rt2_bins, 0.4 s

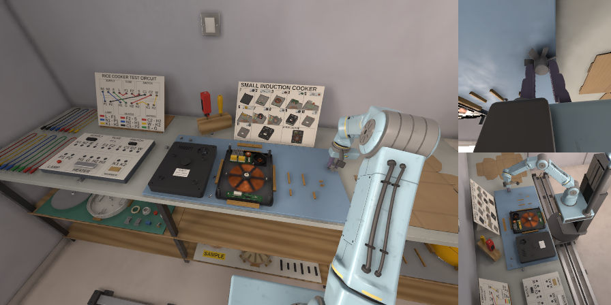R 636 -160 39, -1 0 -100, 1 -100 0, 21. Base. Camera 22 198 599, 74 12 -67, 16 -99 0

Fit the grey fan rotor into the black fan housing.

0 128 129 147 128 128 128 255 128 128 128
